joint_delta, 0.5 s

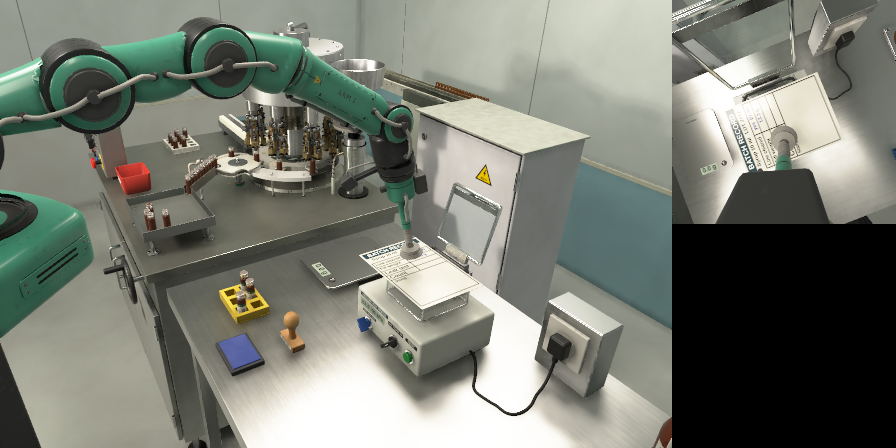R joints 44 76 -5 50 -5 46 22, 522 -473 214, 11 -20 -97, -89 -46 0, 40. Torso joints 968. Camera -363 -554 758, 85 22 -48, 25 -97 0

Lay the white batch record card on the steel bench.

R503558489437506520492500
